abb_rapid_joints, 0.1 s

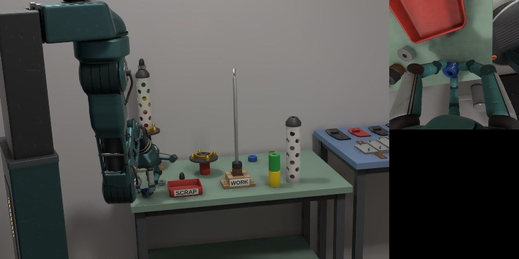R joints -66 11 107 -22 -80 -144, 281 374 21, 0 11 -99, -88 -47 -5, 30, tips 0 -26 152, 15 9 150, -22 13 152. Torso joints 572. Base. Camera -251 -1392 721, 36 90 -26, 92 -38 -4
MoveAbsJ [-66.2,10.7,106.9,-21.6,-79.9,-143.7], vmax, fine, tool0;
g_MoveTo 29.7;
Set_thumb [0.0,-25.8,152.1];
Set_index [15.4,8.9,149.8];
Set_middle [-22.4,12.9,151.7];
Set_torso [571.7];
Set_base [0.0,0.0,0.0];

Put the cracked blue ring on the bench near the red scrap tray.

MoveAbsJ [-66.2,10.7,106.6,-21.6,-79.7,-143.7], vmax, fine, tool0;
g_MoveTo 28.1;
Set_index [15.5,8.5,149.9];
Set_middle [-21.9,12.4,151.8];
